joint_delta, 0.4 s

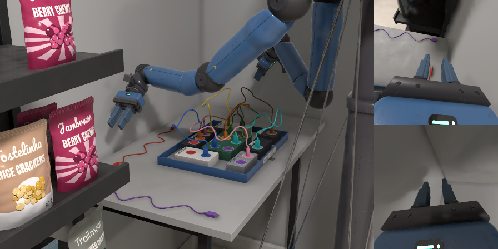R joints 40 -6 132 0 -86 -34, 402 -488 992, 49 -41 -77, 20 91 -36, 32. L joints -16 41 48 -53 -102 -80, 644 236 950, 1 81 -59, 100 -1 0, 31. Torso joints 706. Base. Camera -293 1459 1468, 45 -83 -33, -88 -48 -1

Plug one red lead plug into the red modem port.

R500499499500502500500 T457 B500500500
